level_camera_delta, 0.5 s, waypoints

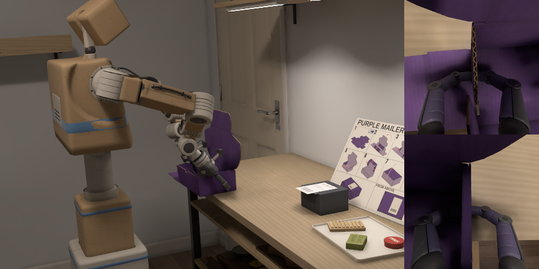R 59 603 1971, 59 79 17, 34 -5 -94, 4, tips 0 -19 128, 0 1 131. L -35 616 2184, 40 91 11, 34 -4 -94, 0, tips 0 9 129, 0 -5 129. Base. Camera 1458, -1 19 98, 100 6 0

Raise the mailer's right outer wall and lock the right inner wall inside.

R501505501503498497496t500510494i500478482 L497490498499500500516t500512501i500486500 B500500500
